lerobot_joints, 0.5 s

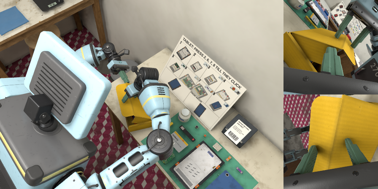R joints 126 12 -93 76 -59 85 -24, 496 21 157, -33 26 -91, 94 -1 -35, 62. L joints 80 36 -46 74 -44 78 -39, 553 121 132, -19 -97 -14, -75 5 66, 0. Torso joints 376. Base. Camera 146 -500 1261, 32 39 -86, 77 -64 0
{"right_j1.pos": 126.1, "right_j2.pos": 12.0, "right_j3.pos": -93.2, "right_j4.pos": 75.7, "right_j5.pos": -58.8, "right_j6.pos": 85.3, "right_j7.pos": -24.0, "right_grip.pos": 56, "left_j1.pos": 79.8, "left_j2.pos": 35.7, "left_j3.pos": -46.3, "left_j4.pos": 74.4, "left_j5.pos": -44.4, "left_j6.pos": 78.0, "left_j7.pos": -39.5, "left_grip.pos": 0, "t1.pos": 375.7, "forward.pos": 0.0, "left.pos": 0.0, "turn_left.pos": 0.0}

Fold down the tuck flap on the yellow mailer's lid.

{"right_j1.pos": 126.1, "right_j2.pos": 11.9, "right_j3.pos": -93.2, "right_j4.pos": 75.6, "right_j5.pos": -58.8, "right_j6.pos": 85.4, "right_j7.pos": -24.1, "right_grip.pos": 56, "left_j1.pos": 79.6, "left_j2.pos": 35.8, "left_j3.pos": -46.3, "left_j4.pos": 75.1, "left_j5.pos": -44.2, "left_j6.pos": 77.3, "left_j7.pos": -38.6, "left_grip.pos": 1, "t1.pos": 375.8, "forward.pos": -0.2, "left.pos": 0.3, "turn_left.pos": 0.0}
